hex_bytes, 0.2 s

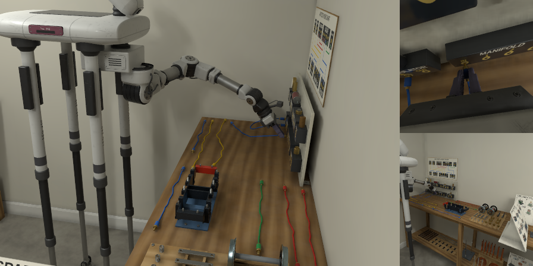R 411 649 1648, 64 76 -11, -17 1 -99, 12. Base. Camera 717, 1 37 93, 100 -4 0

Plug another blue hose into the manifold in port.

853803846800800800FFF7FC7FF801
